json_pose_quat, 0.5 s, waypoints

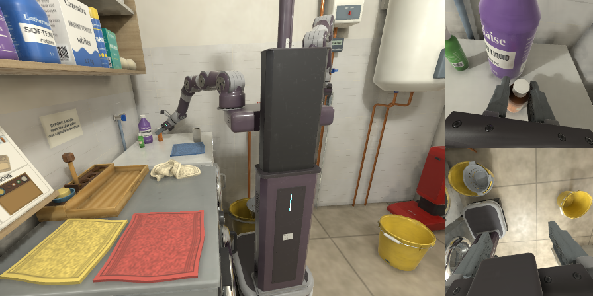R 323 -432 206, 0 0 -100, 0 -100 0, 94. L 558 621 64, 22 78 -58, 96 -27 -1, 31. Base. Camera -848 353 416, 93 -12 -34, -14 -99 -4
{"right": {"position": [0.323, -0.432, 0.206], "rotation": [0.000, -1.000, 0.000, 0.001], "gripper": 0.094}, "left": {"position": [0.558, 0.621, 0.064], "rotation": [0.277, -0.711, -0.535, -0.362], "gripper": 0.031}, "base": [0.000, 0.000, 0.000]}

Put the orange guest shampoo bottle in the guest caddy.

{"right": {"position": [0.322, -0.432, 0.206]}, "left": {"position": [0.532, 0.627, 0.095], "rotation": [0.276, -0.713, -0.533, -0.362], "gripper": 0.000}, "base": [0.000, 0.000, -0.001]}
